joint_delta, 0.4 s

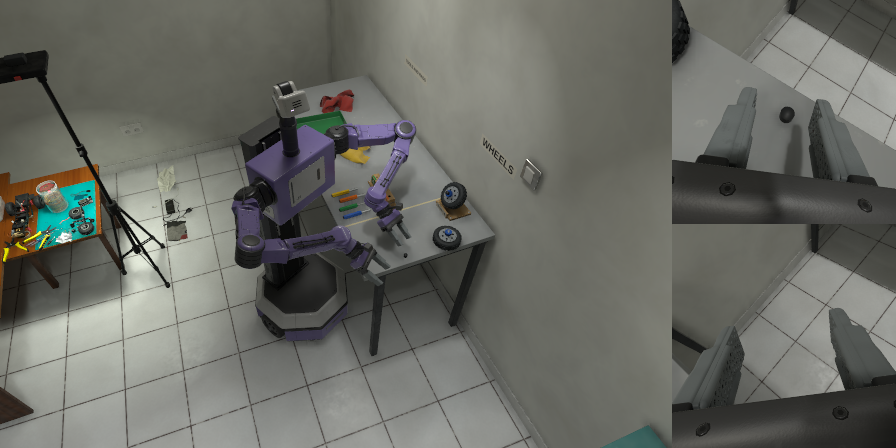R joints 108 43 64 119 24 60 67, 580 -81 148, 76 24 -60, 30 -95 0, 70. L joints 93 56 67 133 -2 81 71, 511 154 78, 79 -4 -62, -6 -100 0, 44. Torso joints 696. Base. Camera 1120 -900 1523, -45 48 -75, 74 67 -2

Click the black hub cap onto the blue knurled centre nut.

R501501500501500501500500 L491480489509441538527500 B500500500
